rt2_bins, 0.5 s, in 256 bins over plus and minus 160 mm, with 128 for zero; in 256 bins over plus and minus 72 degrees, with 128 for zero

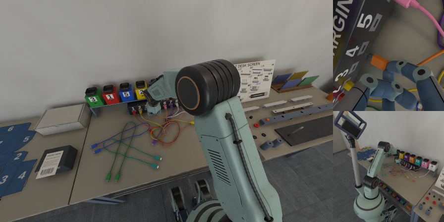R 576 158 51, 33 1 -95, -94 -2 -33, 12, tips 0 28 102, 7 2 145, -6 3 145. Base. Camera 60 192 644, 64 -16 -75, -24 -97 0

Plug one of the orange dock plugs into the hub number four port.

0 132 127 130 140 126 110 255 128 128 128 128 128 128 128 128 128 128 128 128
